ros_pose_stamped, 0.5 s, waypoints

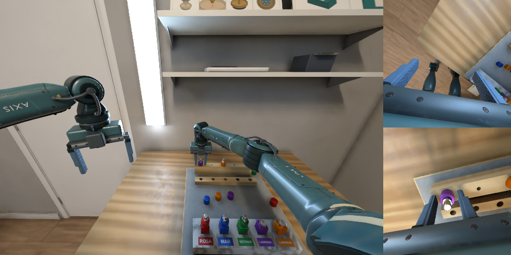R 623 -321 84, 0 -1 -100, -42 -91 1, 40. L 492 62 305, 0 0 -100, 0 -100 0, 110. Base. Camera 114 -38 551, 84 -37 -40, -41 -91 0
right_pose: {position: {x: 0.6234, y: -0.3210, z: 0.0838}, orientation: {x: 0.977, y: -0.215, z: 0.001, w: 0.003}}
right_gripper: {position: 0.0403}
left_pose: {position: {x: 0.4917, y: 0.0620, z: 0.3046}, orientation: {x: 1.000, y: 0.000, z: 0.000, w: 0.000}}
left_gripper: {position: 0.1100}
base: {forward: 0.0000, left: 0.0000, turn_left: 0.000}

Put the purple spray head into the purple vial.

right_gripper: {position: 0.0213}
left_pose: {position: {x: 0.4917, y: 0.0619, z: 0.3046}, orientation: {x: 1.000, y: 0.000, z: 0.000, w: 0.000}}
base: {forward: -0.0002, left: 0.0000, turn_left: 0.000}
